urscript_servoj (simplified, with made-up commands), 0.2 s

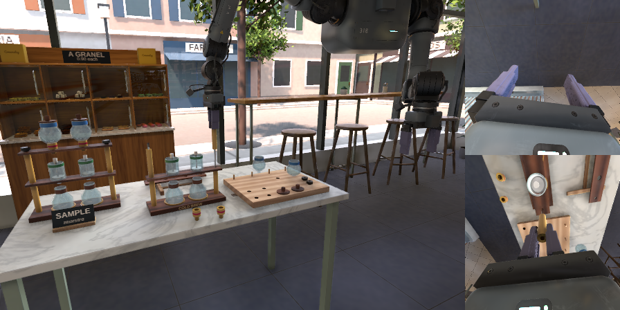R joints -22 116 -78 103 12 11 -6, 47 -670 1026, 0 0 -100, -97 -23 0, 18. L joints 9 -7 -40 89 -1 -101 41, 389 -50 967, 0 0 -100, 0 100 0, 94. Torso joints 623. Base. Camera 1110 -818 1181, -95 20 -25, 21 98 -2
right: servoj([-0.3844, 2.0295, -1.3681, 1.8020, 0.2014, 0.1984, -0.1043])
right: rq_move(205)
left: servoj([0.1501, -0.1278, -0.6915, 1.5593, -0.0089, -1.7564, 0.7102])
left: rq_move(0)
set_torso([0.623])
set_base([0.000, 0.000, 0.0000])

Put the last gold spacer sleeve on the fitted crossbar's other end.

right: servoj([-0.3938, 1.9145, -1.3134, 1.7220, 0.1488, 0.1652, -0.1230])
right: rq_move(232)
set_base([0.000, 0.000, 0.0005])
